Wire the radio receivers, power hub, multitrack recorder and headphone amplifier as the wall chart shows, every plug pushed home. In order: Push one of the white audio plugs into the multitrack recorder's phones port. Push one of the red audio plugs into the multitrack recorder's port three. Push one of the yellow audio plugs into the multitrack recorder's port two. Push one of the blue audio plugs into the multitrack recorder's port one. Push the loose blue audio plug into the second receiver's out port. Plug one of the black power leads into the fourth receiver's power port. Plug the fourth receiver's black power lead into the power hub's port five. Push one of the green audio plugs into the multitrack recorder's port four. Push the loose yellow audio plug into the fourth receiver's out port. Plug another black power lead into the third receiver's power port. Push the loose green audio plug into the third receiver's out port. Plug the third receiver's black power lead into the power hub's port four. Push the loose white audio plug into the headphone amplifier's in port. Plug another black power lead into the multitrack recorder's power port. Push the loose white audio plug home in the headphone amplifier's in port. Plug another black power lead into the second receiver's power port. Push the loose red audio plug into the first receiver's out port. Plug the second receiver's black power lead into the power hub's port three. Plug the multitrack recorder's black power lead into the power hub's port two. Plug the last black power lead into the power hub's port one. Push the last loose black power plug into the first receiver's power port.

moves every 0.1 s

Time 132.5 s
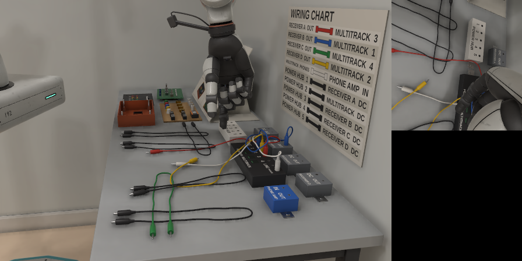C520 R510573463493582444533555577048t521519677i521615678m509562605r486557594l469555585e425442462

R465501471517492524500
R462504468520492523500
R462511467522492520500
R461521467523492517500
R464532471522492513500
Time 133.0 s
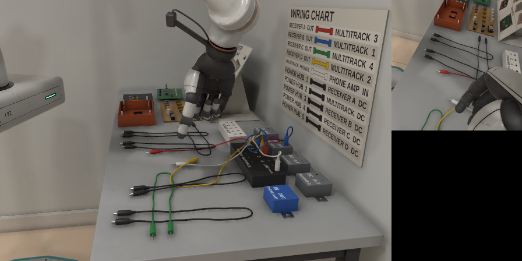C520 R487578447465590475497526597048t521519677i521615678m509562605r486557594l469555585e433452446

R468540476519493509500
R473539483515495506500
R478533489510497504500
R485523495505499502500
R491514498
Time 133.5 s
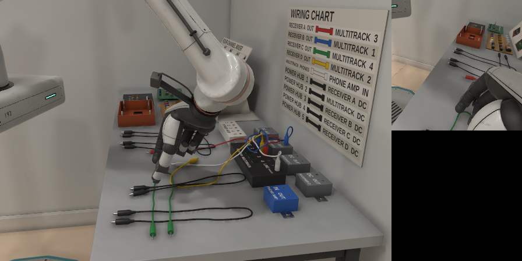C520 R474595440458591495488500599048t521519677i521615678m509562605r486557594l469555585e440466434

R495506499500500500500
hold
R499499500
hold
hold
R498498497499500499500
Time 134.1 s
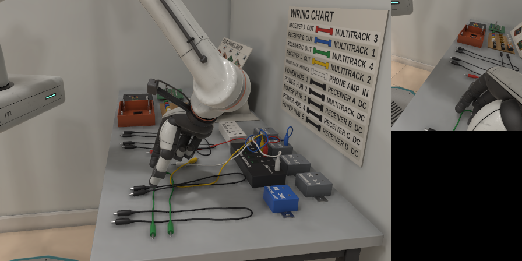C520 R473598440458591495488499599048t521519677i521615678m509562605r486557594l469555585e440467433

R495497492498500498500
R491498484494499496500
R486500478491499495500
R485501476490499494500
R486501477491499494500
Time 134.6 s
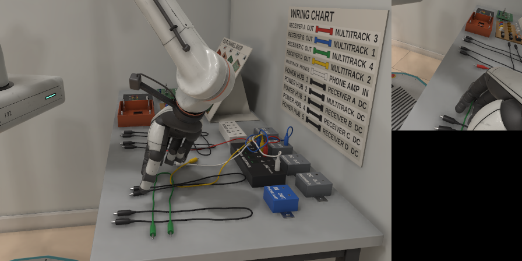C520 R469598432464592486487510599048t521519677i521615678m509562605r486557594l469555585e435459432

R490501482494499496500
R495501490497500498500
R498504496
R499507499
R499509501
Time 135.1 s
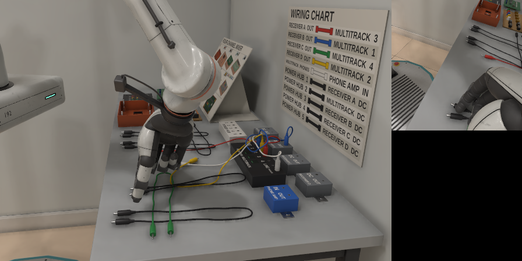C520 R466600425469592479488518598048t521519677i521615678m509562605r486557594l469555585e433457431

R499509501
R499505500
R499502500
R499502502
R498504506
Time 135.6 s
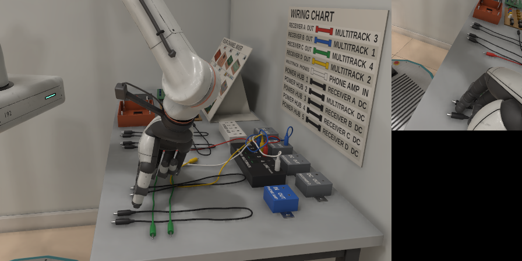C520 R466603425468592478487518597048t521519677i521615678m509562605r486557594l469555585e434459431

R498503510
R497502513i500502500
R497501515
R497500514i500506500
R498494509i499507500
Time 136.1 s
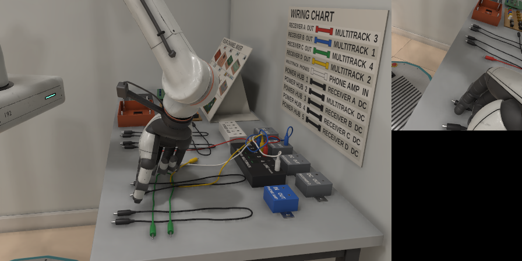C520 R465604432468592479487518597046t521519677i522611678m509562605r486557594l469555585e435458434

R498487503t500502499i499501495
R498486500t500506493i500490485
R499490501t501511484i502487480
R502492506501500501500t501509482i502489484
R505493511503500502500t500502492i502490493
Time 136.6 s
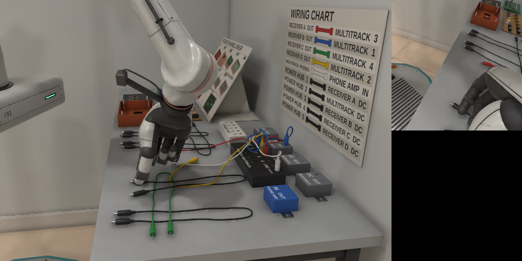C520 R465598433468592479487518598030t523530663i523601658m509562605r486557594l469555585e432454436

R507497515505500503500t501504492i502489499
R507502518506500504500t501509495i501488500
R508505519507501505500t502511495i501495500
R508505518507501505500t501508498i500494499
R507505516506500504500t501506500
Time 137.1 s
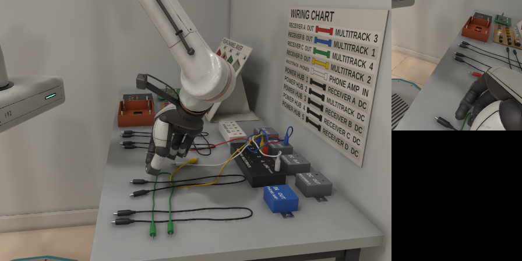C520 R469599443461591489487506599014t524540655i525589657m509562605r486557594l469555585e438462437

R506505514505500502500t500508500
R504504511504501501500t500504498i501493497m500500498r500500498l501500498
R502502507503501501500t500499499i500499500m499500500r500499500l501500500
R501501503t500502500
Rt501508498i501494498m500500499r500500499l500500499
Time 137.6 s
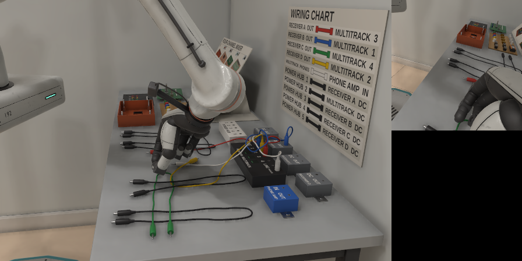C520 R472601449458591495487499599007t524545654i525584656m509562605r486557594l470555584e442467437

Rt500502501i500501501m500500501r500501500l500500501
Rt500501501
Rr500500501l500500501
hold
hold
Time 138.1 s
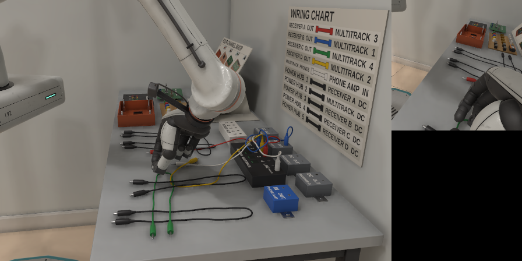C520 R472601449458591495487499599003t524549655i526584657m509562606r486557594l470555585e442467437

hold
hold
hold
R499499500
hold
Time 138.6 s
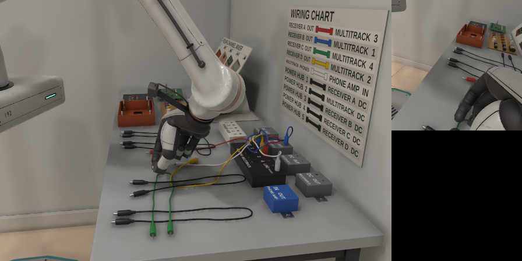C520 R472601449458591495487499599003t524549655i526584657m509562606r486557594l469555585e442467437

hold
hold
hold
hold
hold
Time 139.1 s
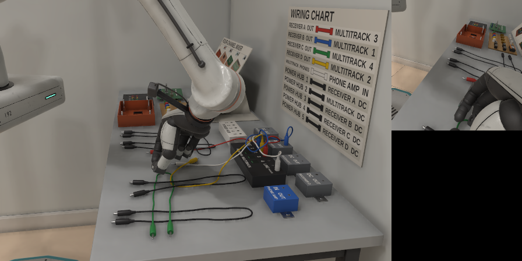C520 R472601449458591495487499599003t524549655i526584657m509562606r486557594l469555585e442467437

hold
hold
hold
hold
R496501499499502500500
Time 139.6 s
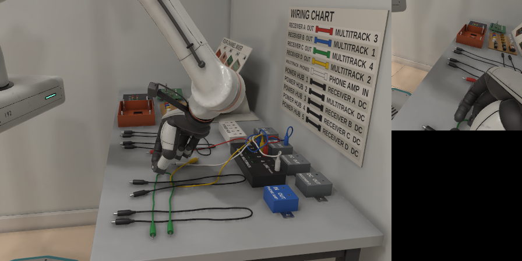C520 R472601449458591495487499599003t524549655i526584657m509562606r486557594l469555585e442467437

R491503497498505500500
R485507495496510500500
R482511494494513499500
R483515495496509499500
R487517497499504499500
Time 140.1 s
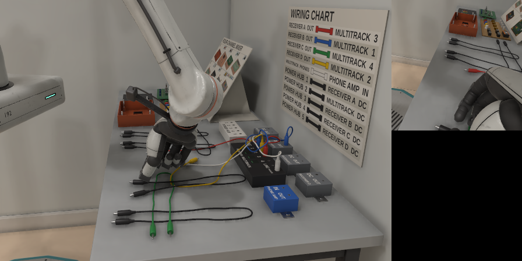C520 R465606447457590495503507600003t524549655i526584657m509562606r486557594l469555585e439464434

R492515499
R496509499
R498503500
hold
hold
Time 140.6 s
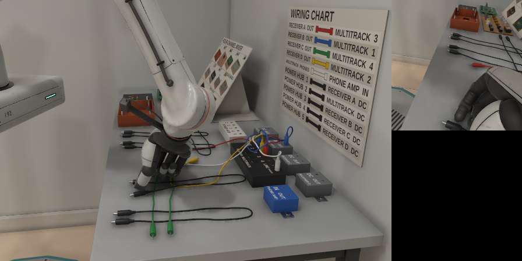C520 R463611446458590496504507600003t524549655i526584657m509562606r486557594l469555585e440466433

Rt500504500i500497500
Rt500506500i500495500
Ri500495500
Rt500504500i501495500
Rt500500499i500498499
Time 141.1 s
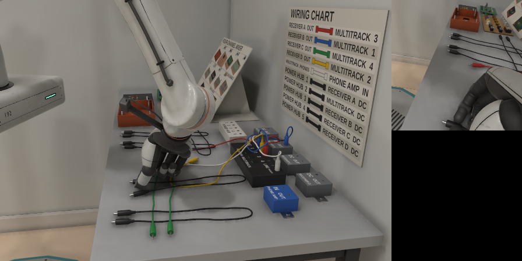C520 R463611447458590496504507600000t524554655i526581658m509561605r486557594l469555585e440466433

Rt500502498i500497498m500500497r500500497l501500497
Ri500497497m500499495r500500496l501501496
R499498500t501504498i501496498r500500496
R499495500m500500495r500500496l501501496
R499490500t500503499i500497499m500500495r500500496
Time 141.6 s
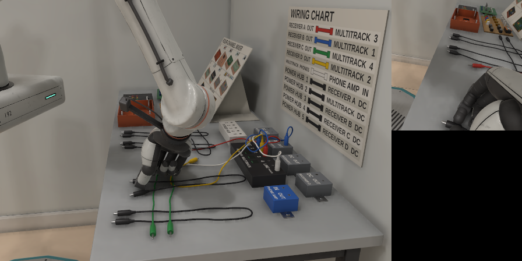C520 R462611447458590496504507600000t525553654i526580656m509561601r486557590l470556581e439465433

R499488499t500502499i500498499r500500496l500501497
R500492499m500501497r500501497l500501498
Rm500501499r499502498
R499499500r499502500
hold
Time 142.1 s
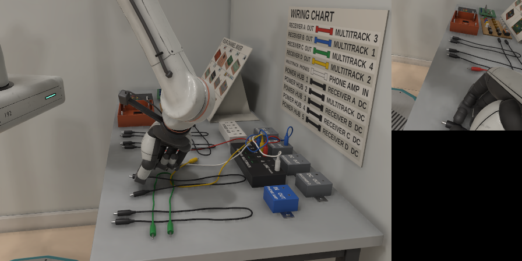C520 R463607446458591496504507600000t524553654i526580657m509562596r486558585l470558577e438463434

hold
hold
hold
R499495500t501504498i501496498r500500499
R500489501499501500500t501505498m500501497r500501497l500500498
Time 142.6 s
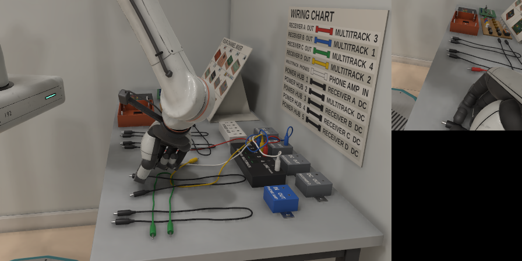C520 R462607446458590496504507600000t524553654i526580657m509562596r486559585l470558577e438462434

R506481503497507496500m500501496r500501496l500501497
R511477506494514492500m500500496r500501496l500501497
R517475510490521486500t501505498i501495498m500501497r500501497l500501497
R521478513486524482500t501507497i501494497r500502498
R522481514482524482500t501508496i501493496m500501498
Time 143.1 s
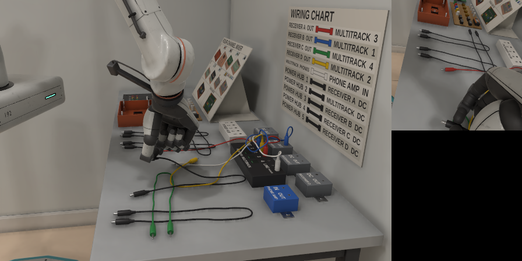C520 R470597450470595493530516594000t525554655i526580657m509563591r486560581l469559573e424444440

R521485514481522485500t501509496i501492496
R518488512484518489500t501510495i502491495r499500499
R515490510486515493500t501511495i502490495
R514492508489513495500
R512494507491510497500
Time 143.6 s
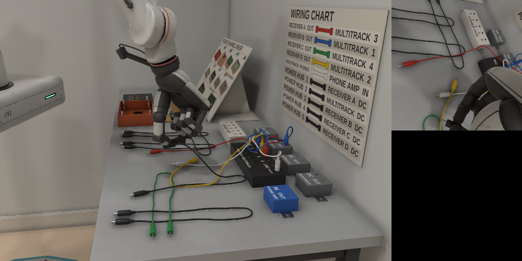C520 R481591454482594472565533568000t525554654i526580657m509564589r485561580l468559572e414434454

R510495505493509499500
R511495505494509501500
R512494504494511503500
R514493504494514504500
R518492502498519508500
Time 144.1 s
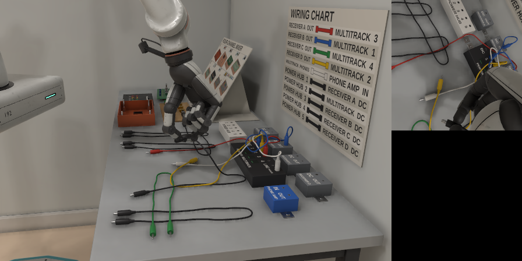C520 R487588457473590465576542549000t525554655i526580657m509564589r485561579l468559572e416436459

R522492500502525512500
R524492497505529515500
R523492496507530515500
R522491495508532515500
R521492493509532514500
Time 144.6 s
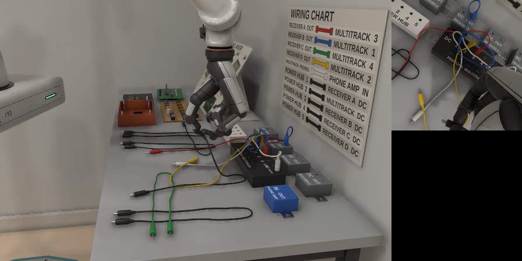C520 R497583458440580494579560512000t525554655i526580657m509564589r485561579l468559572e431448455

R520493491510532513500
R518494491510531513500
R517494490510532513500
R515495489511532513500
R514495488511531512500
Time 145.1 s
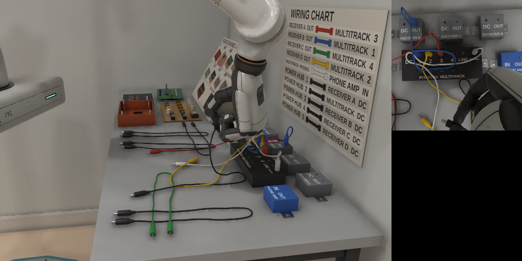C520 R509578456436556553555581479000t525554655i526580657m509564589r485561579l468559572e441463443

R514496488512532512500
R513497489512532512500
R511499488512532512500
R510499488512532511500
R510499489512533511500
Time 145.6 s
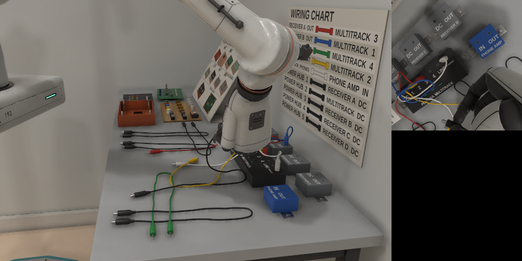C520 R518576452472529592519595476000t525554655i526580657m509564589r485561579l468559572e442472430

R510499490512532512500
R509500490512532512500
R509500490512532511500
R509500491512531511500
R509500491513531512500
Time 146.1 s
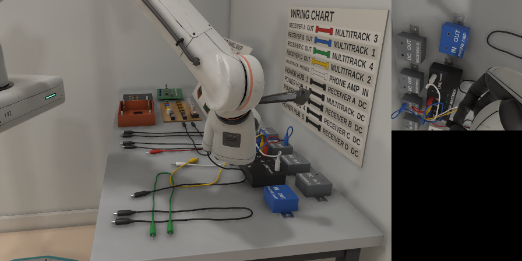C520 R527575447522507597490599495000t525554655i526580657m509564589r485561579l468559572e438470423

R509500492513531513500
R509500493513531513500
R510501494513531514500
R511501495514530514500
R513500497514530514500
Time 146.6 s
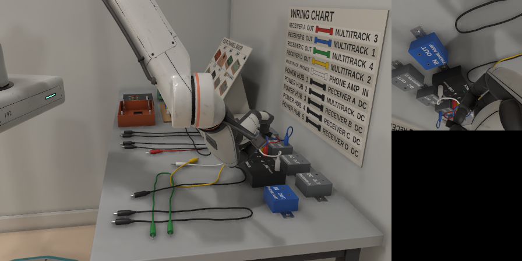C520 R536575442572498569472591532000t525554655i526580657m509564589r485561579l468559572e434465422

R514501499515530514500
R515501500515529514500
R517501502516528515500
R519501503517528516500
R520503505518527516500
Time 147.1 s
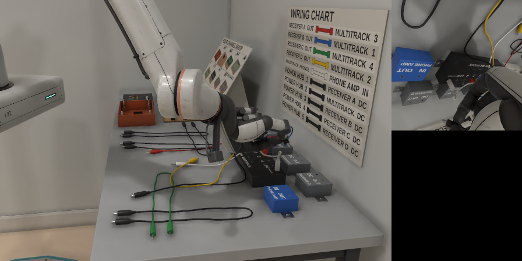C520 R548577438598512516481564574000t525554655i526580657m509564589r485561579l468559572e435460430

R521502507518526514500i502488494
R514501506512517510500
R504499503504506504500
hold
Rt501509496i502491496
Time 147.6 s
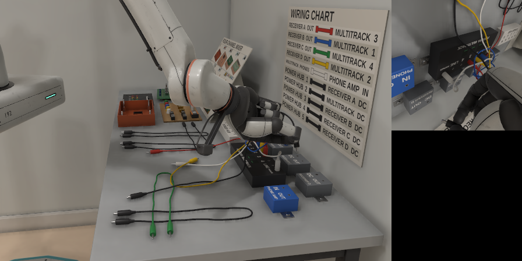C520 R554579438596526493494547588000t525554655i526579657m509564589r485561579l468559572e436459435

Rt500505497i501494497r500501499
hold
hold
R499499501
hold
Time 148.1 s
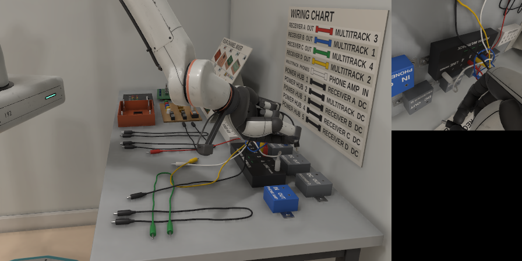C520 R554579438596525494493548588000t524554655i526579657m509564589r485562579l468559572e436459435

hold
hold
R510502504509511506500
R521505507518521513500
R526507510522524516500t501507497i501493497
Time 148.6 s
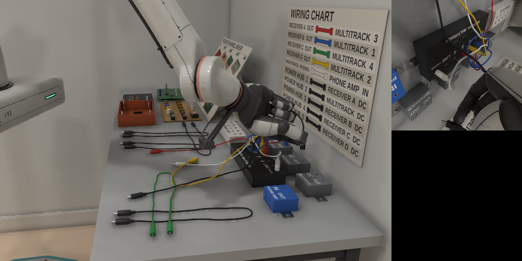C520 R558581439592536483503536593000t524554655i526579657m509564589r485562579l468559572e438460438

R524508508522524515500t501508496i502492496
R523511506521523514500t501509496i502491496
R522513505521521512500t501511495i502490495
R518515504518516510500t501512495i502489494
R513515503513511507500t501512494
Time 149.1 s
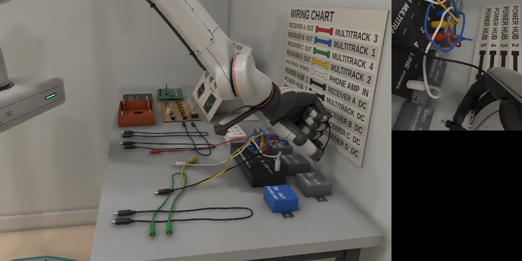C520 R570591442567569471538503592000t525554655i526579657m509564589r485562579l468559572e444469443

R508511501507507503500
R505507501
R502503500501500499500
R500500500t501509496i501491496
Rt500506497i500494497
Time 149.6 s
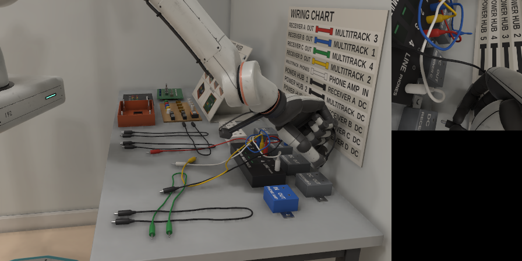C520 R572594442565571471542499591000t525554655i526579657m509564589r485562579l468559572e446474443

hold
hold
hold
R496501499t501507497i501493497
R494503499i502493496
R496504499t501508496
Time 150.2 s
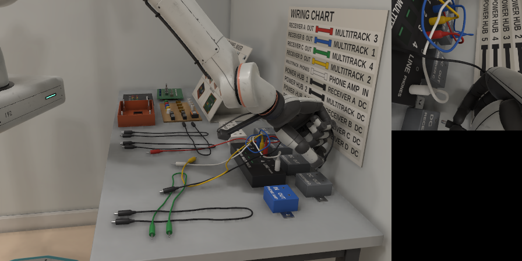C520 R571595442565571471542499591000t524554655i526579657m509564589r485562579l468559572e446474443

R498504500
R499504500
R499503500
R501502499
R502501499
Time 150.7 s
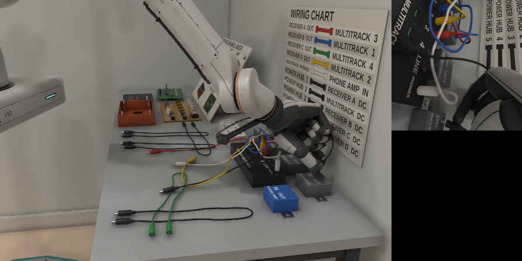C520 R571598442565571471542499591000t525554655i527579657m509564589r485562579l468559572e447476442

R502500500
R501500500
R499500500
R495500500
R494499500t501509496i501492496
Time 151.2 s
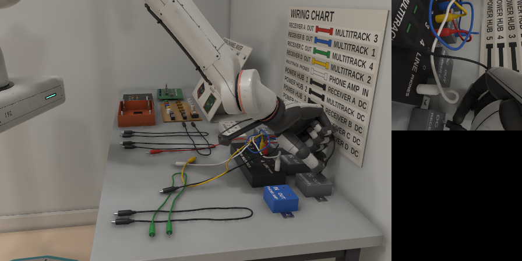C520 R572598442565571471542499591000t524554655i527579657m509564589r485562579l468559572e447476442

R495499500t501508496
R495499501
R495499501
R495499502
R495499502
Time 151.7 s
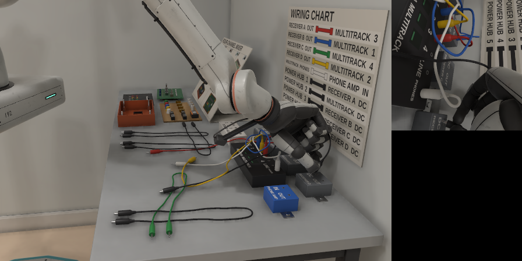C520 R569598443565571471542499591000t524554655i527579657m509564589r485562579l468559572e447475443

R496500501
R498501500
hold
Rt502509496i501491495
Rt502511495i501489494
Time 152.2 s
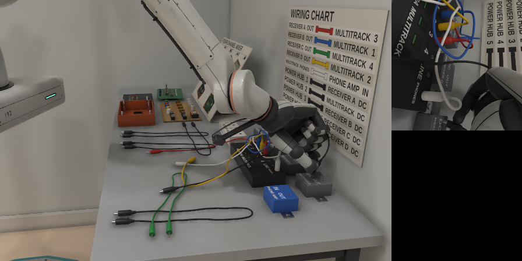C520 R569599443565571471542499591000t524554655i526579657m509564589r485562579l468559572e446474443

Rt502512494i502488493
Rt503514493i503487492
Rt503516492i503485491
R499497500
R499494500
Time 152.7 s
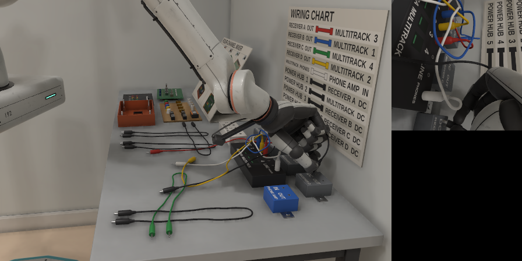C520 R569598443565571471542499591000t524554655i526579657m509564589r485562579l468559572e446474443

R503490498t503514493i503486492
R507490497t502509496i502490495m500501499l501501500
R509493496t501508496i501492496
R507497497i501492496
hold
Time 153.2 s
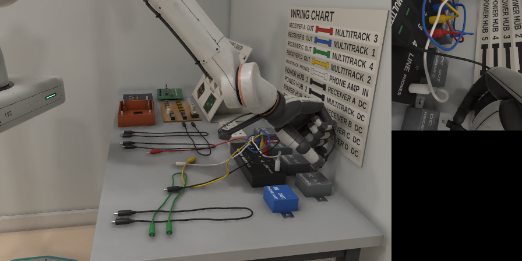C520 R572595442564571471542499591000t524554655i526579657m509565588r485562579l469560572e446474443

hold
hold
Rm500499501
R499500500
R498503500
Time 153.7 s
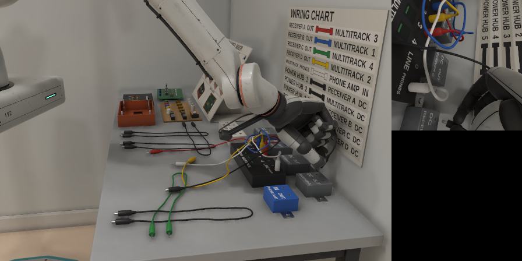C520 R572596442565571471542499591000t524554655i526579657m509564589r485562579l469560572e447475442

R496506501
R496506500
R498505500
R501503500
R502501500
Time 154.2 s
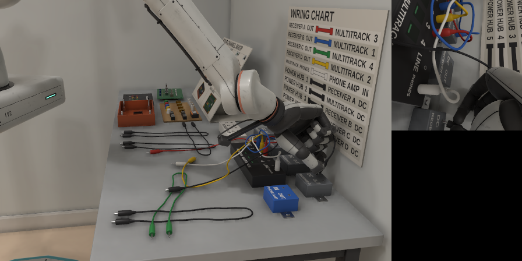C520 R572599442565571471542499591000t524554655i526579657m509564589r485562579l469560572e447477442

R502500500
R502500500
R499500500
R496500499l500499500
R494499500
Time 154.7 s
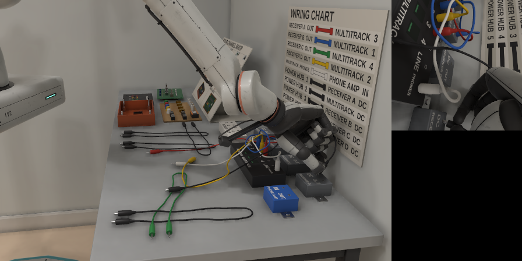C520 R572599442565571471542499591000t523554655i526579657m509564589r485562579l469560572e448477442

R494499501t502509496i502491495
R494499501t502511495i502489494
R493500501t502512494i502488493
R493500502t503514493i503486492
R493501502t503515492i503485491
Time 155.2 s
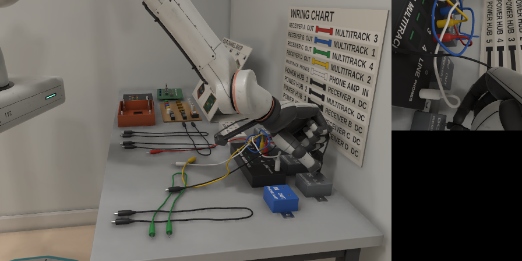C520 R570598443565570471542499591000t523554655i526579658m509564589r485562579l468559572e447475443

R494502501t503516492i503484491
R497502500
R498503499
hold
hold
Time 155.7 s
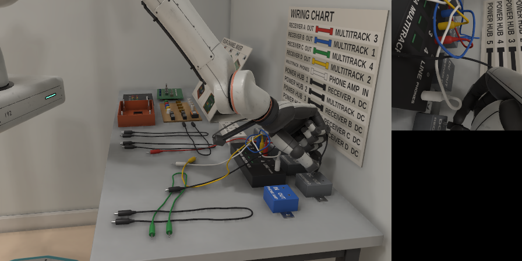C520 R569599443565571471542499591000t523554655i526579658m509564589r485562579l468559572e447475443

R499502499
R500501499
R500501499
R501500498
R501501498
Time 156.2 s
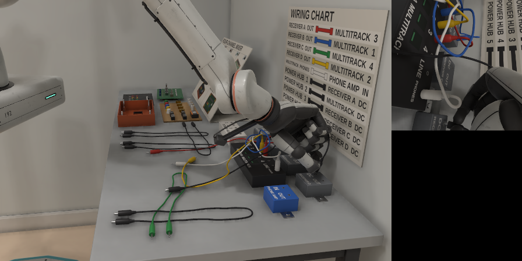C520 R570599443565571471542499591000t523554655i526579658m509564589r485562579l468559572e447475443

R501501498
R500501499
hold
hold
R499499499
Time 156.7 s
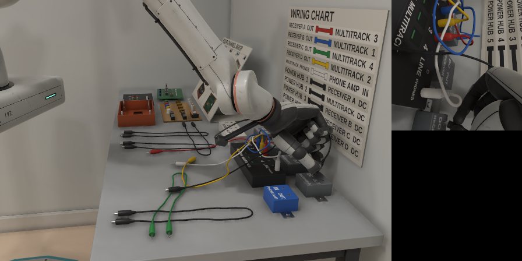C520 R570599443565571471542499591000t523554655i526579657m509564589r485562579l468559572e447476443

R499496499
R501492499
R502488499t502512494i502488494m500501499
R503491499t502508496i502492496l501501500
R504496498
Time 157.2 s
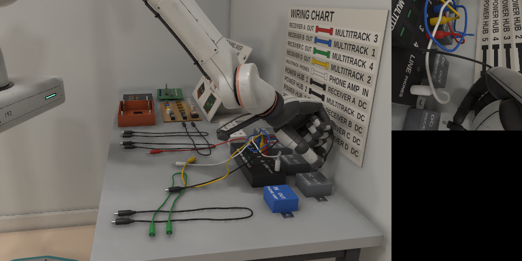C520 R571595442565571471542499591000t524554655i526579657m509564588r485562579l468559572e446474443

Rl501500500
hold
R499498500
hold
hold
R497500501
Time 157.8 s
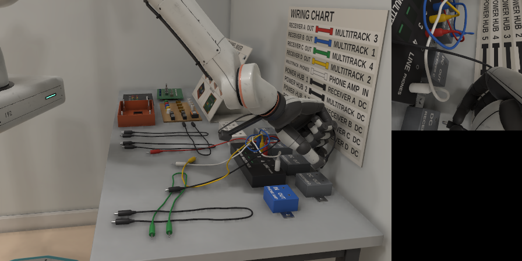C520 R572596442565571471542499591000t524554655i527579657m509565588r485562579l468559572e447475443

R496502502
R497503501
R498504500
R499504500
R500503500
